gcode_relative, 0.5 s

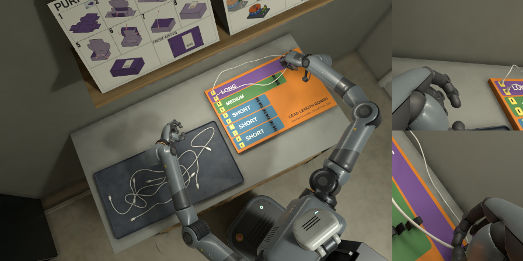R 507 -685 67, 16 -7 -99, 99 -1 16, 0, tips 17 37 108, 24 49 109, 6 45 63, -14 43 57. L 693 -88 117, -40 -65 -64, -90 39 17, 9, tips 17 -29 108, 26 -65 109, 6 -44 75, -13 -40 67. Base. Camera 325 154 1508, 22 -19 -96, -78 -62 -5

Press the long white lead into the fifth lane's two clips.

T1 G91 G1 X1.4 Y-1.5 Z-1.5 A-0.1 B0.7 C-3.0 S0.5
T2 G91 G1 X0.0 Y0.0 Z0.0 A0.0 B0.0 C0.0 S9.5
